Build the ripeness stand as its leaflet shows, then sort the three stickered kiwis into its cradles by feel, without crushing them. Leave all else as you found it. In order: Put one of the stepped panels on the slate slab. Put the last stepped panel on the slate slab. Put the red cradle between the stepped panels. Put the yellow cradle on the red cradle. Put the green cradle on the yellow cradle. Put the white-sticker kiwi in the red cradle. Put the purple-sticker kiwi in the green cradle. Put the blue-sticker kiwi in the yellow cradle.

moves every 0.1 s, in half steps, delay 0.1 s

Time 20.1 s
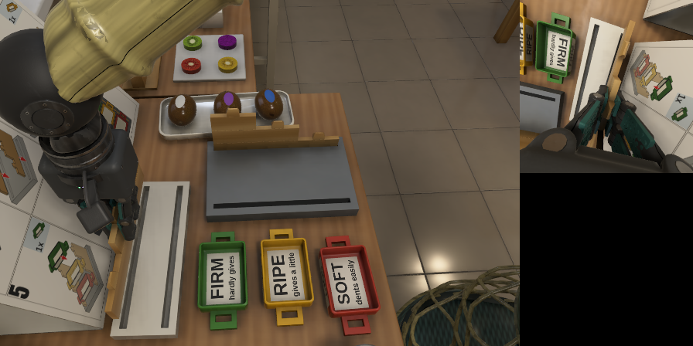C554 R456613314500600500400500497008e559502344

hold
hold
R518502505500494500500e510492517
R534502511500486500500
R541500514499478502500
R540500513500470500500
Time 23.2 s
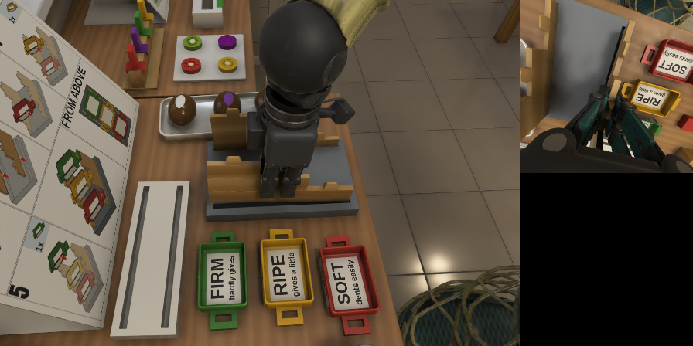C554 R508618331494600498506499400008e587496398

hold
R500498500
hold
R500500500
R500504500
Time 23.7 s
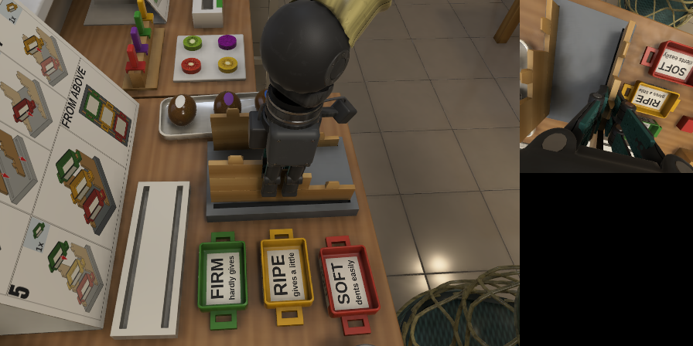C554 R508618331495600499506499400008e587496398

R500508503499498502500
R500510503497498500500
R500510503
R500510500
R501510498
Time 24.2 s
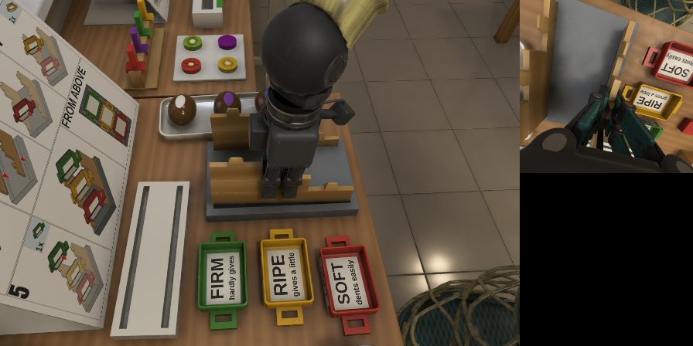C554 R508620331495600497507498400008e587497399

R503508500
R504508501
R504506501501500498500
R501506498501500496500e491508503
R498508499501500496500e485512504
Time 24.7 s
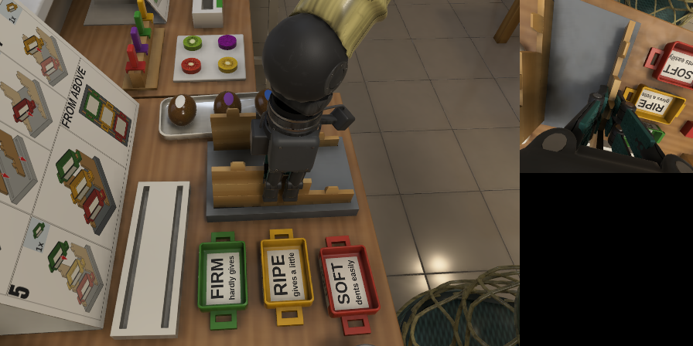C554 R509622331495600497507498400008e586498399

R498510499501500496500
R498510499501500496500
R498510499
R498508499500500497500
R498506499
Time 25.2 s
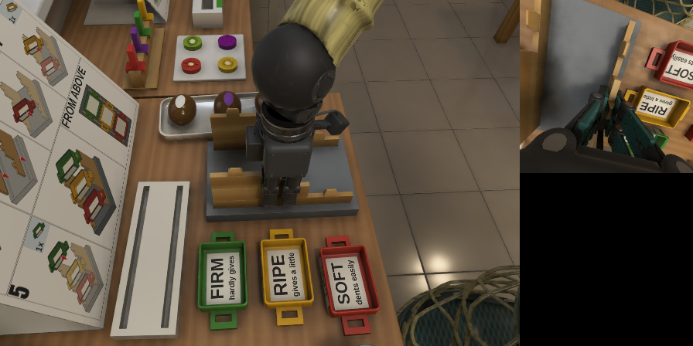C554 R508625331499600498506498400008e582500399

R498506499
hold
hold
R498506499500500500528
R498504499
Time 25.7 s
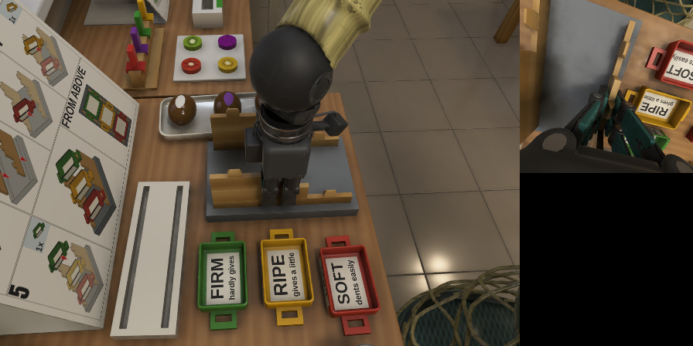C554 R508625331500600498506498400008e582500398

hold
R500494500
R502472501
R500450500
R501422498e537486516
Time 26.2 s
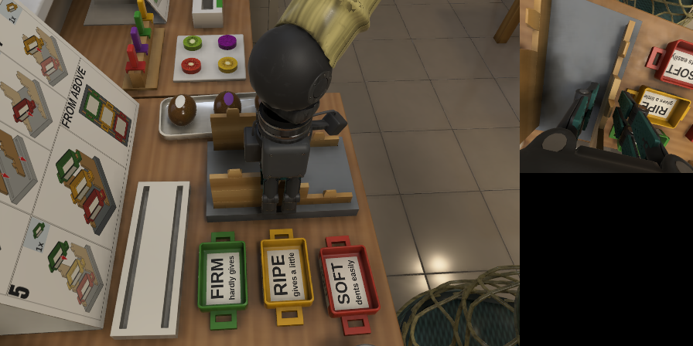C554 R508624331500600498506498400036e583500399

R502402497500498500500e545484519
R503402495500488500500e541488519
R503412492500476500538
R506434492501468498500
R509452491501464498500
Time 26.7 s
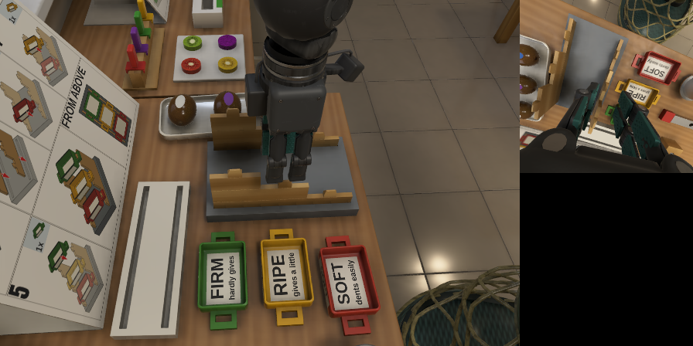C554 R509598330499600498518498402050e594496404

R514480483500464500500
R517502475500464500500e488514511
R521520473500464500500e480516511
R521528473500462500500e477518508
R521530473500462500500e477518506
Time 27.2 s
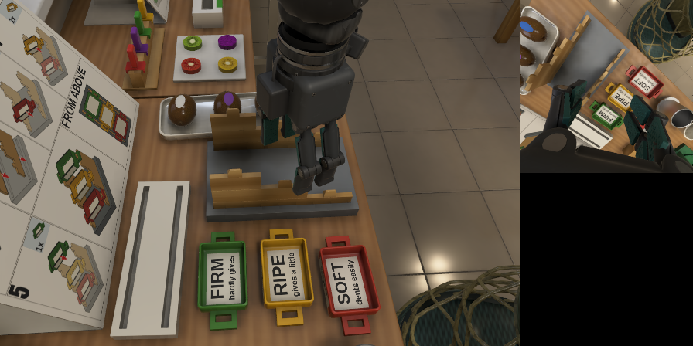C554 R513596325500600498547498412074e592499407

R521530473500462500500e478516504
R521530473500462500500e476516503
R523530474500462500500e476516503
R521530473500462500500e474518502
R521530473500462500500e473518501
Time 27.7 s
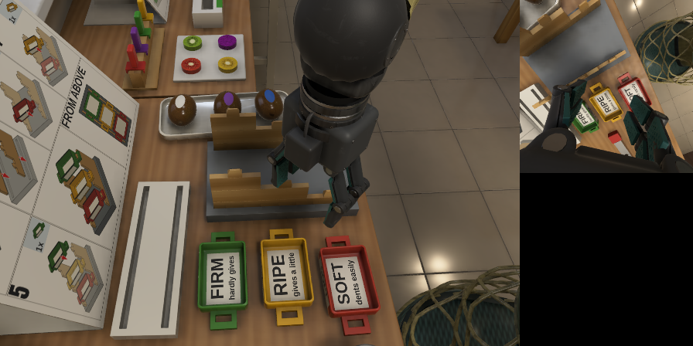C554 R518604319500600499575499434074e586503407

R521530473500462500500e474516499
R523530474500462500500e474516499
R523530474500462500500e473518496
R521530473500462500500e472518495
R521530473500462500500e473518493
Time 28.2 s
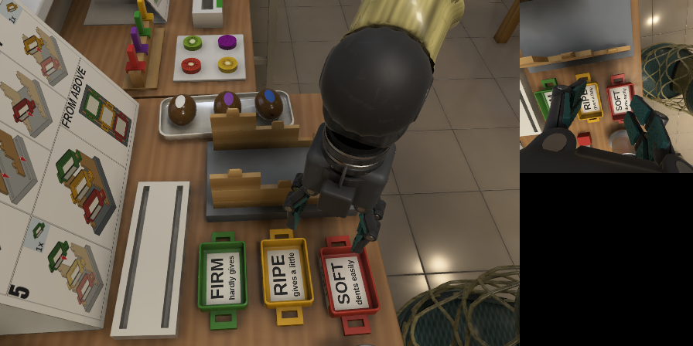C554 R524612311500600500594500465074e579507407

R521530473500462500500e471516492
R521530473500462500500e470516491
R524532473500464500500e471516489
R523532474500474500500
R520528475500484500500
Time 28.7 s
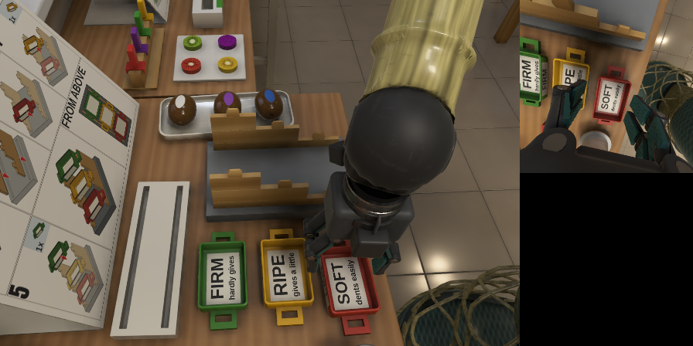C554 R530621304500600500600500501074e571511404

R513516482500490500500
R506506492
hold
hold
R500500500
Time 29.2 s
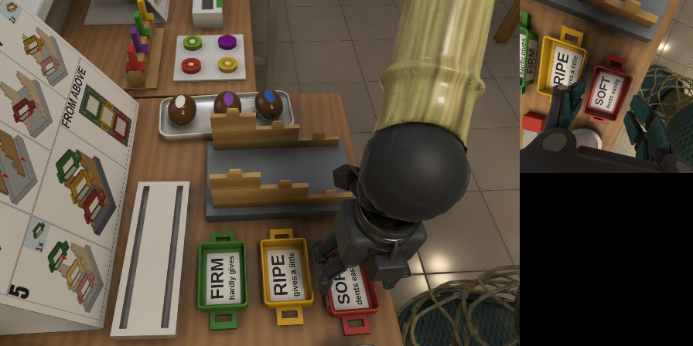C554 R533625301500600501600500509074e568512401

hold
R500504500
R500520500
R502538501
R500542500e478516497
R500534500e481516499
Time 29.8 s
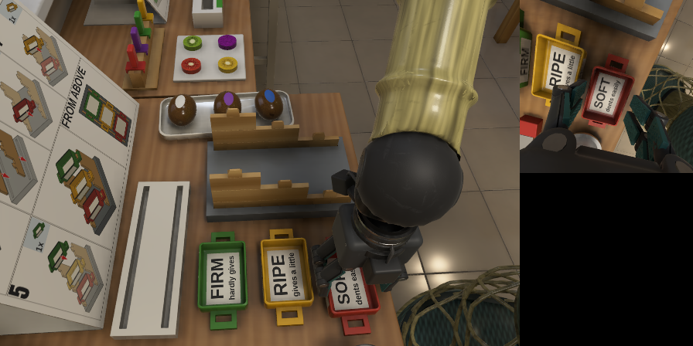C554 R533629301500600500600500509074e566513400

R500520500e491506499
Re498500499
R501502498
R500502500500500500488
hold
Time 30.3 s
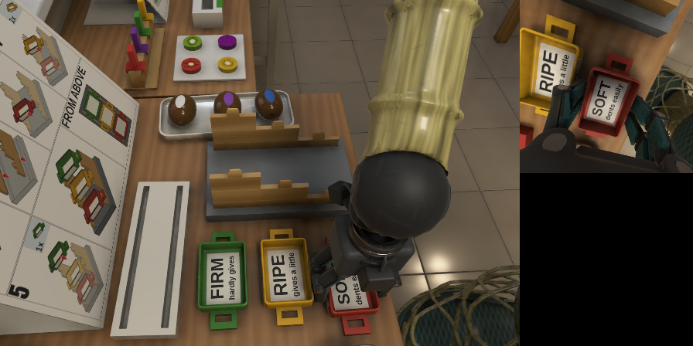C554 R533634301500600501600500509074e563515399

hold
hold
hold
R500498500500500500494
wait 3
R500480500
R500458503
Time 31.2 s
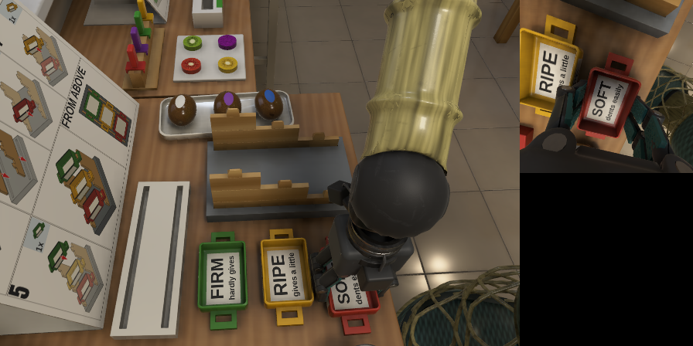C554 R533634301500600500600500509067e564515399

R499434516
R497422532e551488550
R493422551498502499500e558498567
R489432568e562506572
R488444580e562514575
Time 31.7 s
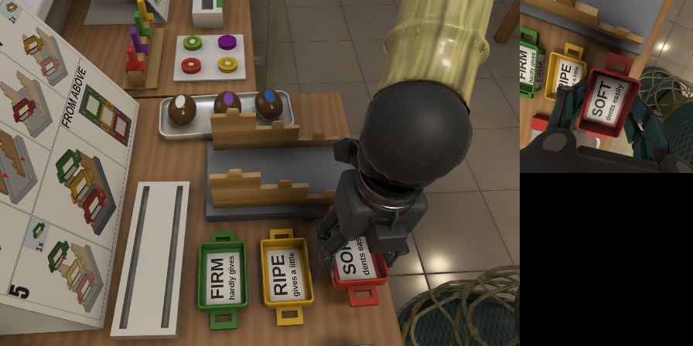C554 R532616310500600499600500508067e578513414

R488454587e561518574
R488464591502502501500e560524571
R488474594e557530569
R489492590e548534560
R489510582501502498500e538536554
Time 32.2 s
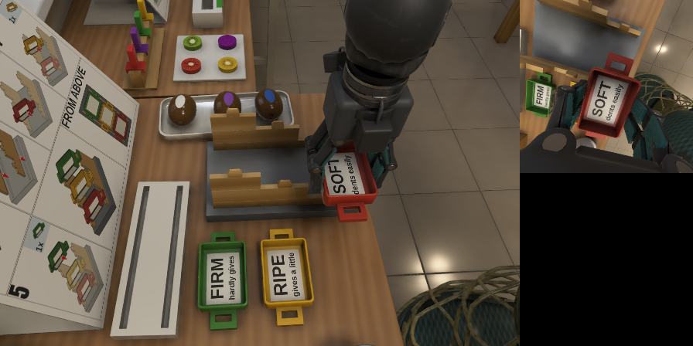C554 R529605334500600499600501507067e594521433

R491536565e520536541
R492556546e505532528
R494558525e492524514
R499544509e491516506
R502526501e492506501
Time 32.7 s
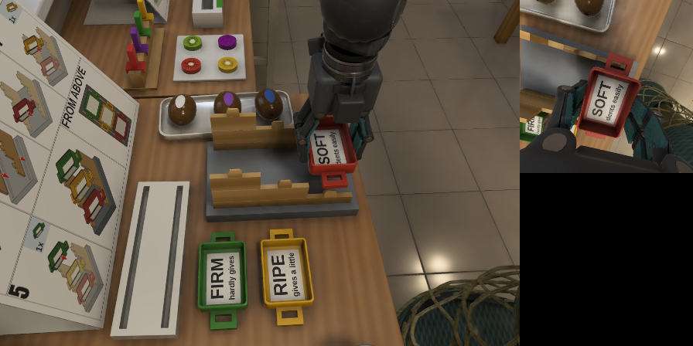C554 R527615347501600499600499507067e596528440

R500510500e497502500
hold
R500500500
hold
hold
R501502498
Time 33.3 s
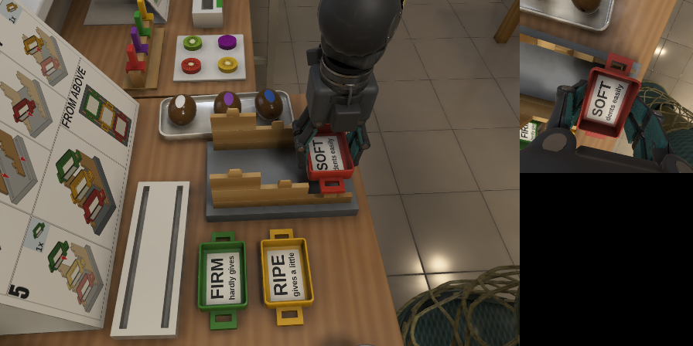C554 R527619347500600499600500507067e595529440

R501506498502500501500
R501510498
R501512498
R501512498
R500510500
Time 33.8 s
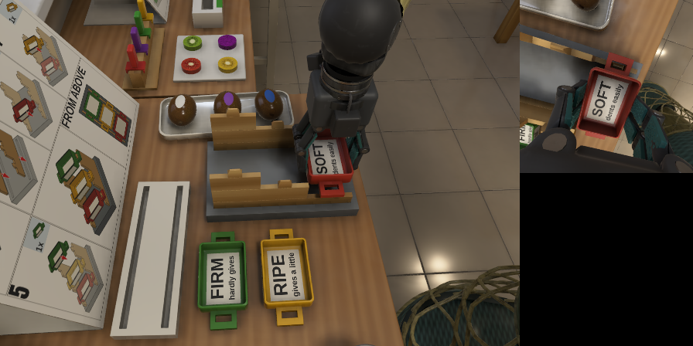C554 R527622347500600500600500506067e594529440

R501510498
R501510498
R500512500
R500510500
hold
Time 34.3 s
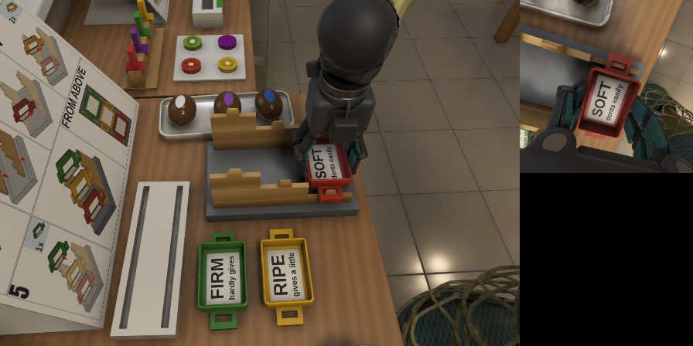C554 R527625347500600500600500506067e593529440

R500504500499500502514
hold
R500502500500500500500
hold
hold
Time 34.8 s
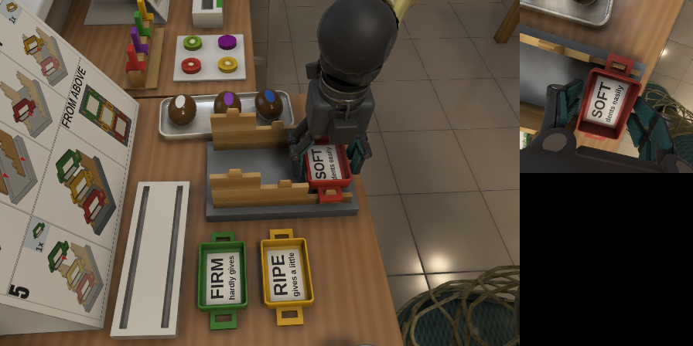C554 R527625347500600500600500507082e593530440

hold
R501476498e506498502
R499452494e513490499
R493434483e509476487
R488430465500500500496e496466471
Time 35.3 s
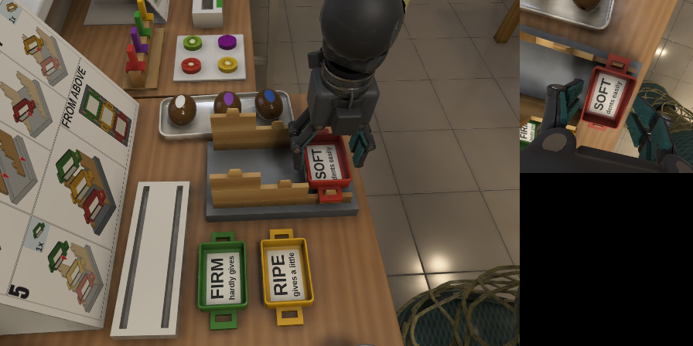C554 R527618346499600500600501506081e595528440

R477440438e469458449
R469462415e444456429
R463486403e431462418
R462504400e426472414
R463518399e421482413
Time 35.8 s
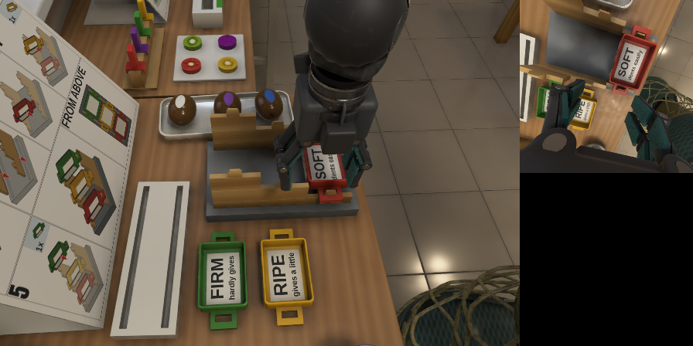C554 R519608324500600500600500506077e581516420

R465532403e423492415
R468550417e429502424
R475564434e436512438
R486564461e453518460
R494552481e470518479
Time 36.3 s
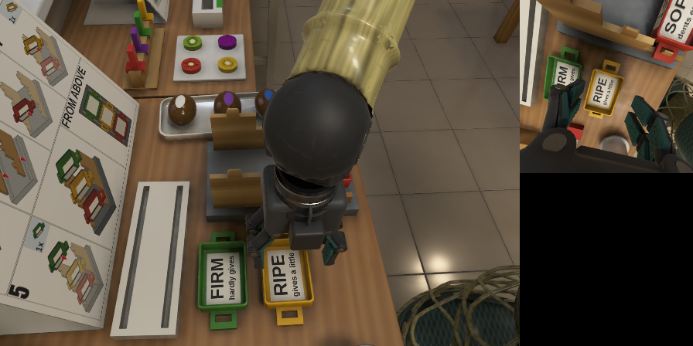C554 R512619305500600501600500506078e565516403

R498530496
R500512500500500500500
hold
hold
R500500500
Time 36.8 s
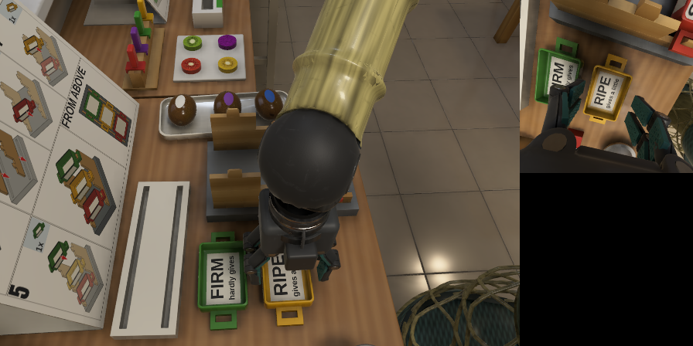C554 R511625303500600500600500506078e561518400

hold
R500504500
R500520500
R499538502
R500540500
R502532501
